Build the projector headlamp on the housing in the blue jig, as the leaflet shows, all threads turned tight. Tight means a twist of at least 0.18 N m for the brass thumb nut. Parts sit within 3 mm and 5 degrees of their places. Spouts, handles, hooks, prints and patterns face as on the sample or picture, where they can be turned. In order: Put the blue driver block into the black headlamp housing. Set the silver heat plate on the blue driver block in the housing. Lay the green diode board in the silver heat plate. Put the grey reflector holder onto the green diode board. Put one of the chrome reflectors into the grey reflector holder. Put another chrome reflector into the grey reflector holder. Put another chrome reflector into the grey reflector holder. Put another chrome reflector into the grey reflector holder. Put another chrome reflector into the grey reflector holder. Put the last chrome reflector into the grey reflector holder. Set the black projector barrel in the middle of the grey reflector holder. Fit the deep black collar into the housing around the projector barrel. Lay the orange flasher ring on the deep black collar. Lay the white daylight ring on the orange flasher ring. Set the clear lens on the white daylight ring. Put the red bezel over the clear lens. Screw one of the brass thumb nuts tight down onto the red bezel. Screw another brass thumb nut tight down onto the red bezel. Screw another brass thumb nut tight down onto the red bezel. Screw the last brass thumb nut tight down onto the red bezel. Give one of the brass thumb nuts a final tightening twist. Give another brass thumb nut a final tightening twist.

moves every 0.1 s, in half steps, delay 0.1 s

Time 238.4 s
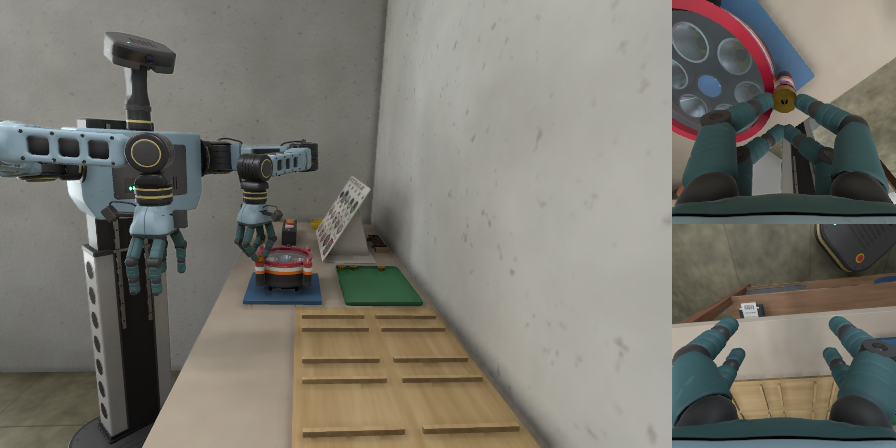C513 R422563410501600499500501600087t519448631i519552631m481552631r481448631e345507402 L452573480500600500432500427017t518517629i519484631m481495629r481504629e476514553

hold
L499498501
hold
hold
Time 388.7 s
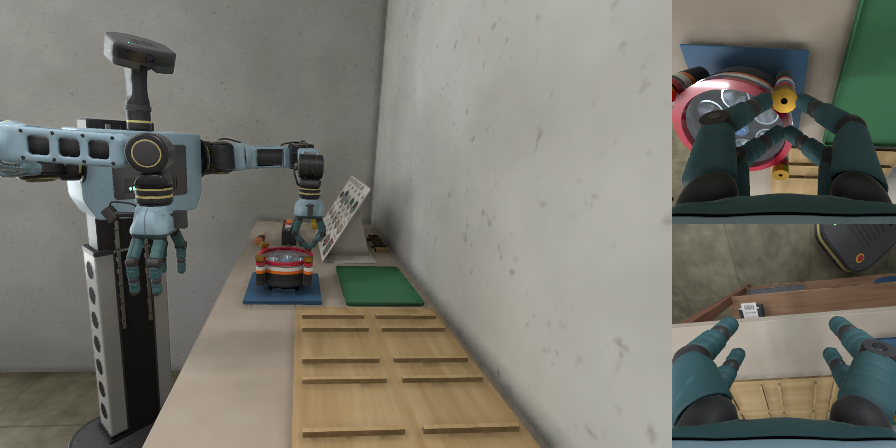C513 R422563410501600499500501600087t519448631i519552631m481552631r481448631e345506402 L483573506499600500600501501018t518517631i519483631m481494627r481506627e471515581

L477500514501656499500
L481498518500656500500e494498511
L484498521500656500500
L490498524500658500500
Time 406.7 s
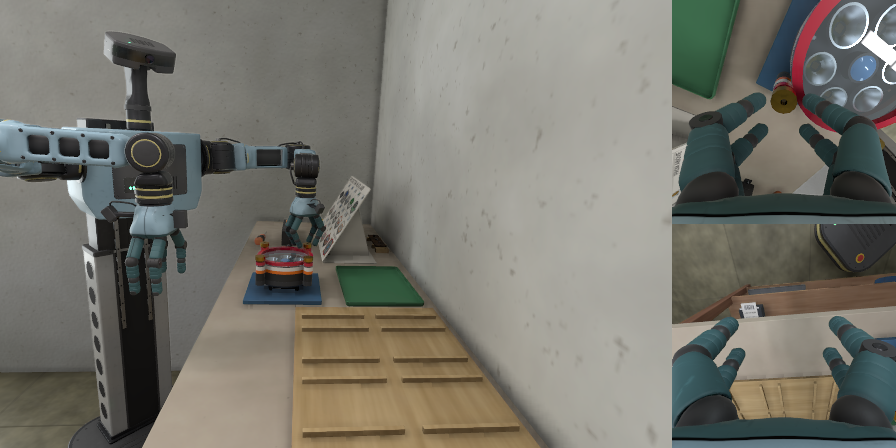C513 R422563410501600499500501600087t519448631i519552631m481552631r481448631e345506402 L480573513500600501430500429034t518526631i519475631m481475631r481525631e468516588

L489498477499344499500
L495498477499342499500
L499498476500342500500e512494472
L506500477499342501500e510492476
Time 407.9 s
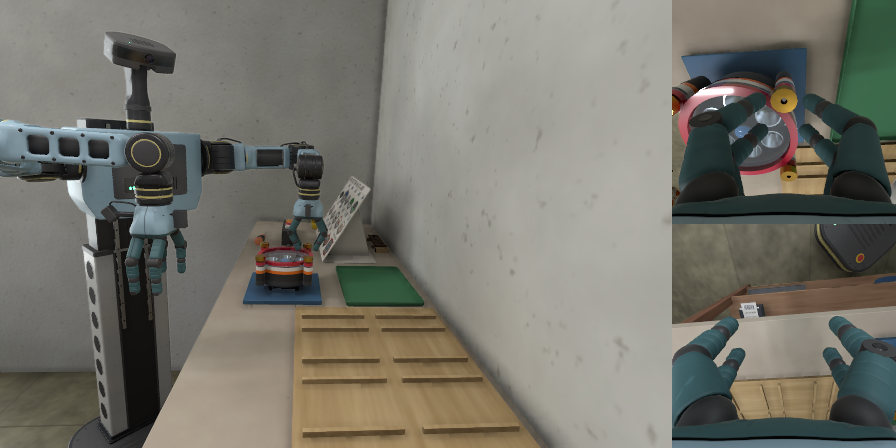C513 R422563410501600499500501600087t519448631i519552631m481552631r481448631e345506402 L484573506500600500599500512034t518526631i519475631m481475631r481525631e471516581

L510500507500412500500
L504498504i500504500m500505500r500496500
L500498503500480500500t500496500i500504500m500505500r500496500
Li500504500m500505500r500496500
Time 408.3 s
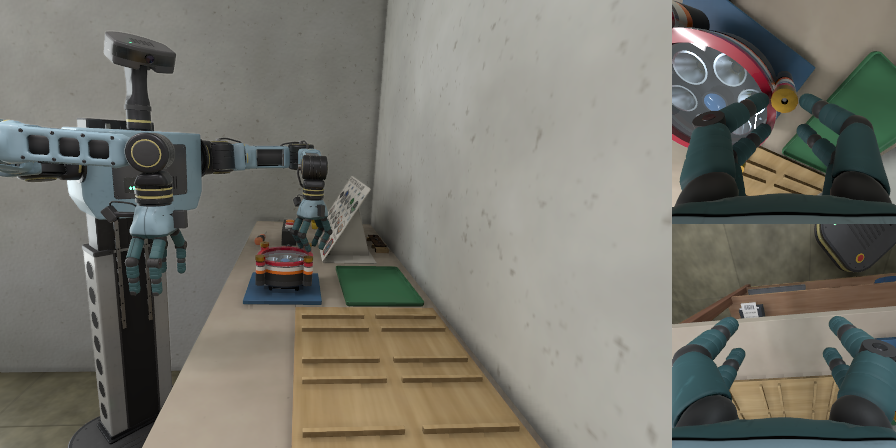C513 R422563410501600499500501600087t519448631i519552631m481552631r481448631e345506402 L486573507499600500578500563027t518522631i519478631m481479631r481522631e471515582

Lt500496500i500504500m500505500r500496500
Lt500501500i500499500m500505500r500496500
Li500499500m500505500r500496500
Lm500505500r500496500
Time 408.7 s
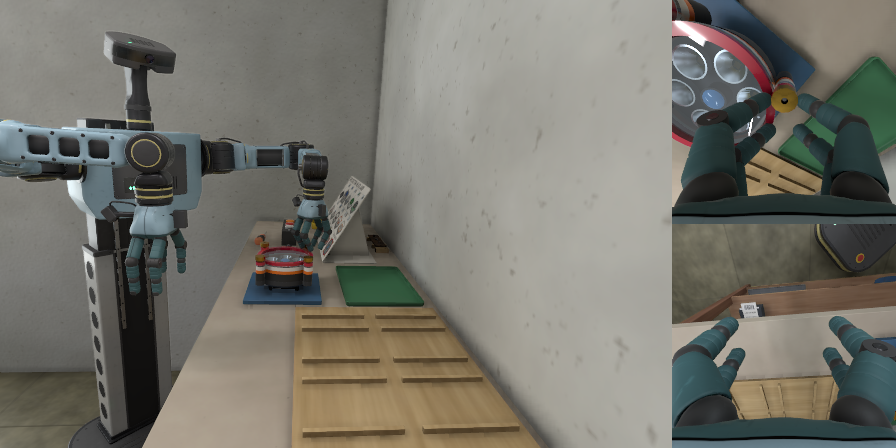C513 R422563410501600499500501600087t519448631i519552631m481552631r481448631e345506402 L487573507499600500576500565024t518520631i519480631m481485631r481517631e471515582

Lm500505500r500496500
Lm500505500r500496500
Lm500505500r500496500
Lm500505500r500501500
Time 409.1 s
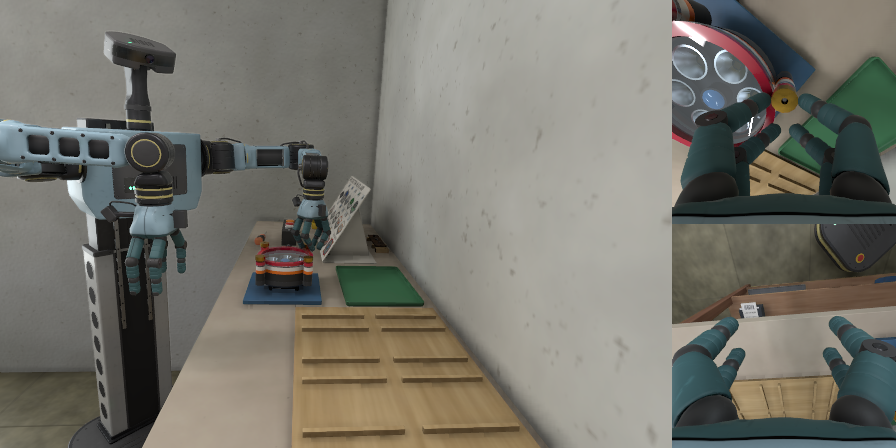C513 R422563410501600499500501600087t519448631i519552631m481552631r481448631e345506402 L487573507499600500576500565025t518521631i519480631m481490631r481513631e471515582

Lm500503500r500501500
Lt500488496i500520493m500517491r500482492
Lt500496500i500505500m500502500r500496500
Lt500502501i500499500r500497501
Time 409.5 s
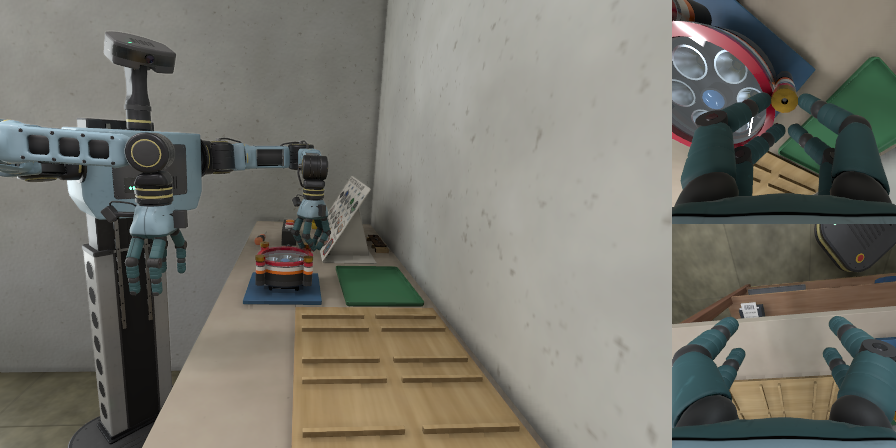C513 R422563410501600499500501600087t519448631i519552631m481552631r481448631e345506402 L486573507499600500576500565021t518519630i519482631m481497630r481509630e471515582

Lr500498501
Li500499500r500496500
Lt501495499i500507498m500506497r500494497
Lt501482493i500526489m500525485r500476486
Lt500471485i500541474m500538468r500463470
Lt500469482i500545467m500542461r500459463
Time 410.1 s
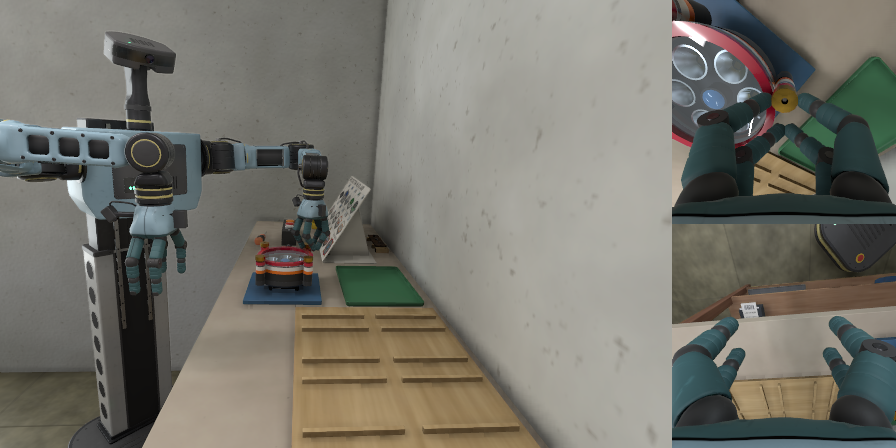C513 R422563410501600499500501600087t519448631i519552631m481552631r481448631e345506402 L487573507499600500576500565019t519518630i519483631m481496631r481507630e471515582

hold
hold
hold
hold
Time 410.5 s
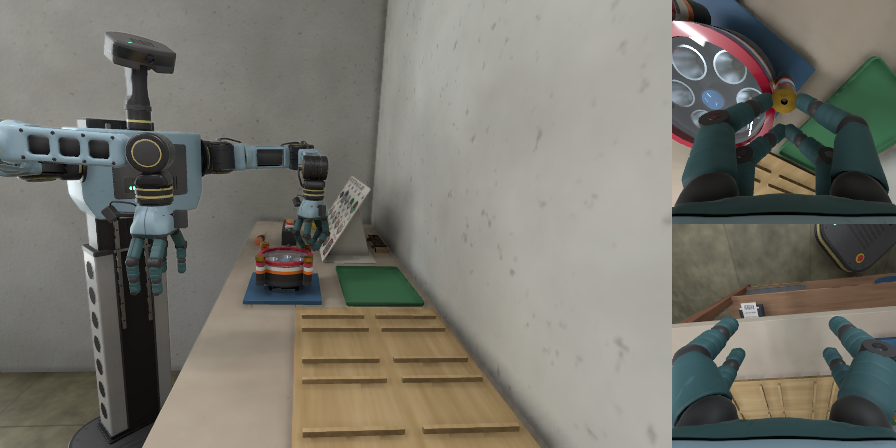C513 R422563410501600499500501600087t519448631i519552631m481552631r481448631e345506402 L487574507499600500576501565017t519517629i519483630m481497630r481506630e471515582

L497496500
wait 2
L492496497499536499500
L486496494500572500500
L480498494501610499500
L476498495501634499500
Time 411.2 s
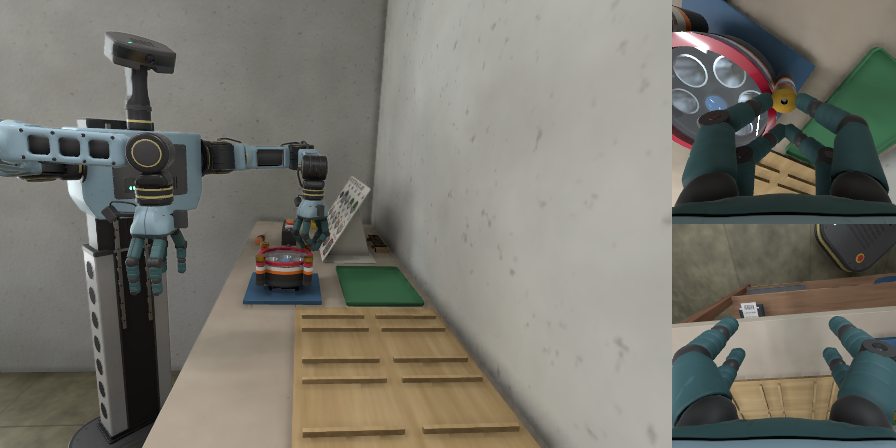C513 R422563410501600499500501600087t519448631i519552631m481552631r481448631e345506402 L486573506499600499585501553017t519517629i519483630m481497630r481506630e471515582

L473498498501646499500e500496500
L473496504500652500500
L474496508500654500500
L477496514500654500500
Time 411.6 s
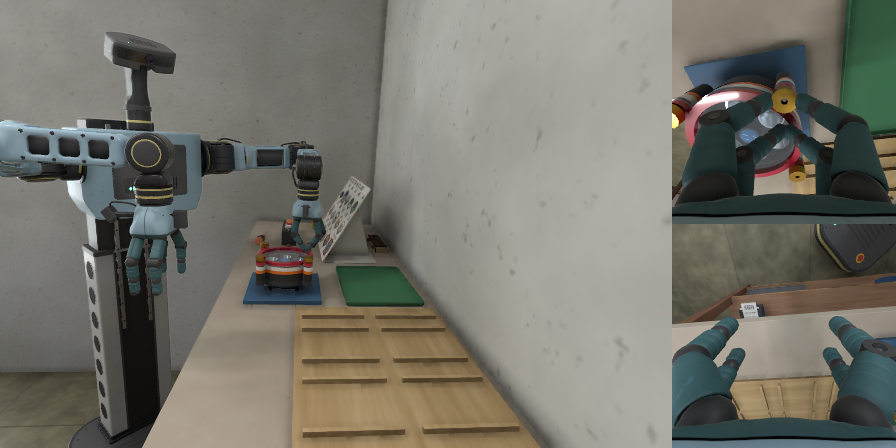C513 R422563410501600499500501600087t519448631i519552631m481552631r481448631e345507402 L482574506500600500598500481017t519517629i519483630m481497630r481506630e471515582

L480496517501656499500
L484496521501656499500
L488496522501656499500e493498515
L493496524500652500500e491496517
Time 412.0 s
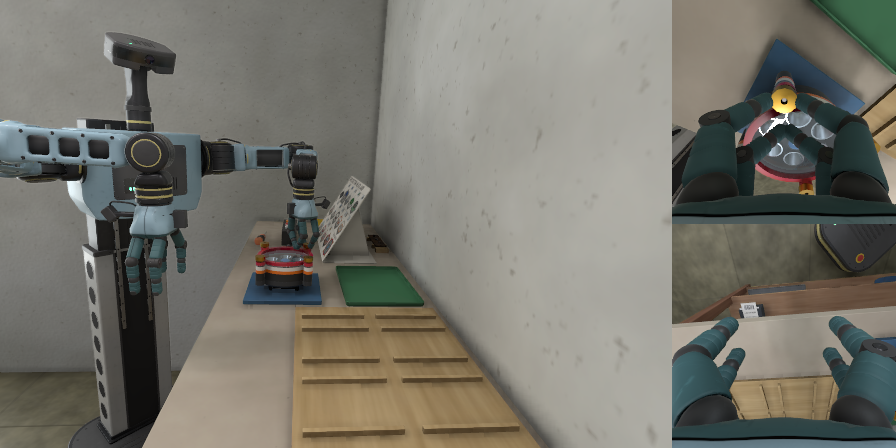C513 R422563410501600499500501600087t519448631i519552631m481552631r481448631e345507402 L479574508500600500541501409017t519517629i519483630m481497630r481506630e470516585

L497496523500644500500t499471484i501544466
L503496520500626500500
L501496513500588500500
L500496506499550499500
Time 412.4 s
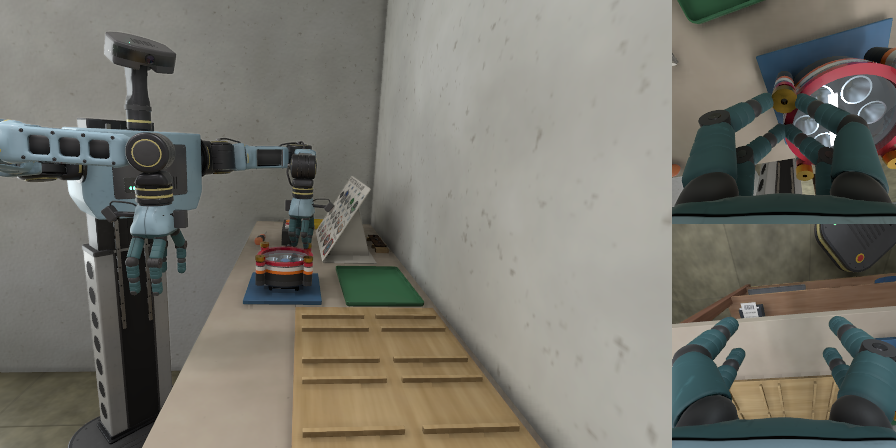C513 R422563410501600499500501600087t519448631i519552631m481552631r481448631e345506402 L479574512500600501468500405017t518517629i519483630m481497630r481506630e468516588

hold
hold
L497496500
hold
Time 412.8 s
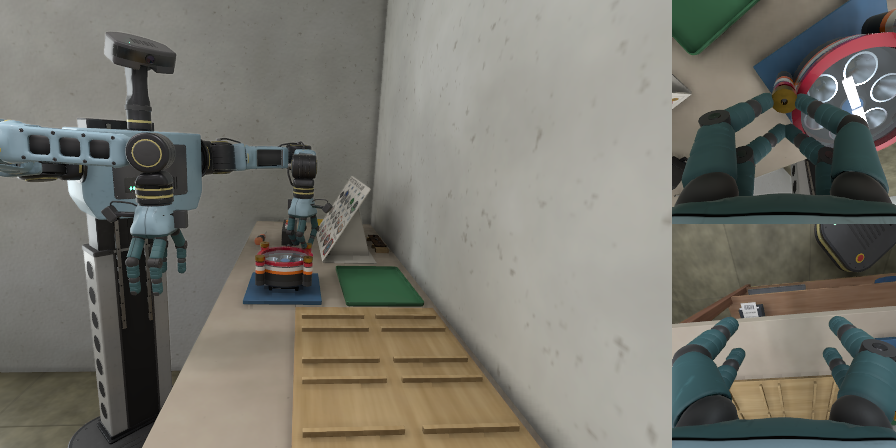C513 R422563410501600499500501600087t519448631i519552631m481552631r481448631e345506402 L479574512500600500455500411017t518517629i519483630m481497630r481506630e468516588

L497496503500506500500
L500496506500534500500
L504496510500568500500
L508496511500594500500
L508496511500600500500
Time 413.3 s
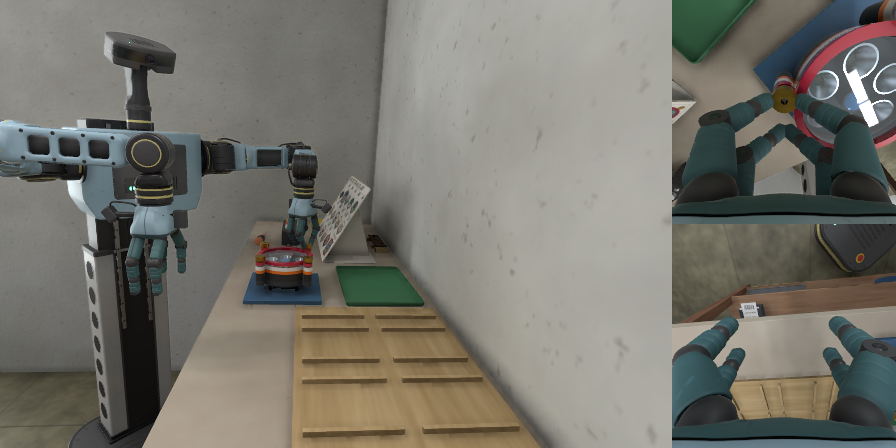C513 R422563410501600499500501600087t519448631i519552631m481552631r481448631e345506402 L480574513500600500437500422017t518517629i519484630m481497630r481506630e468516589

L506496509500576500500
L503496506499546499500
hold
hold
